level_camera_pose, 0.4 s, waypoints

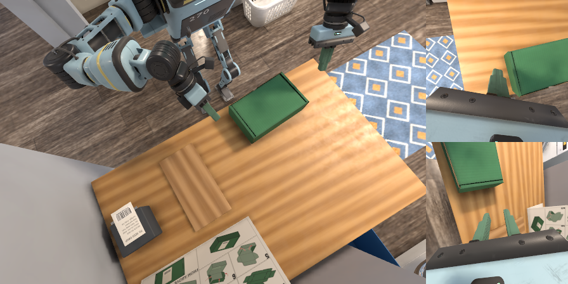R -44 551 238, 50 79 -34, 44 -57 -69, 30. L 315 572 403, 6 89 -46, -99 -1 -13, 0. Base. Camera 1581, -8 96 26, 100 8 0
R489638309550579466544443431030 L579643351506589454401499487000 B500500500

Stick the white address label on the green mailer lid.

R478639316556583494538468413030 L579643351506589454401500487000
